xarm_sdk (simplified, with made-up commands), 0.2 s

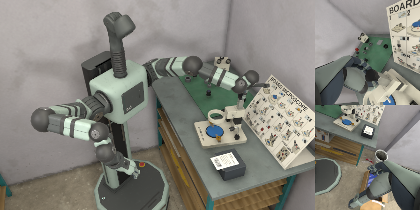R 379 -307 253, -48 5 -88, 71 60 -35, 81, tips 13 -10 103, 18 89 104, 3 90 105, -11 90 102. L 502 403 255, 0 -1 -100, 73 -69 1, 28, tips 13 -20 104, 20 -60 105, 5 -60 105, -8 -34 53. Base. Camera 1007 -756 1209, -53 56 -64, 75 67 -4
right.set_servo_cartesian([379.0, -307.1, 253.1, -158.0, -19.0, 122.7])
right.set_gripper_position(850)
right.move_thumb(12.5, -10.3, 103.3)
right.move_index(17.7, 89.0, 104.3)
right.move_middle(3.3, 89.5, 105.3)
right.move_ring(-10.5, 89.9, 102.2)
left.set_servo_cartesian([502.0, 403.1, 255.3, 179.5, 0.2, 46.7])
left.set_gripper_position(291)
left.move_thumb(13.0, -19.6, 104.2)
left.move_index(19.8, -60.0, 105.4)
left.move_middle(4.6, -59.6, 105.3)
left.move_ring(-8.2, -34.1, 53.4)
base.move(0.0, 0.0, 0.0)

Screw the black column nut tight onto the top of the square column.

right.set_servo_cartesian([378.7, -307.4, 253.2, -158.0, -18.9, 122.7])
right.move_thumb(12.5, -10.2, 103.3)
right.move_index(17.8, 89.0, 104.3)
right.move_ring(-10.6, 89.9, 102.2)
left.set_servo_cartesian([500.8, 404.2, 255.9, 179.5, 0.3, 22.9])
left.set_gripper_position(136)
left.move_thumb(13.9, -34.3, 100.6)
left.move_index(18.9, -52.4, 103.7)
left.move_middle(4.6, -50.8, 102.3)
left.move_ring(-8.2, -34.0, 51.4)
base.move(-0.2, 0.1, 0.0)
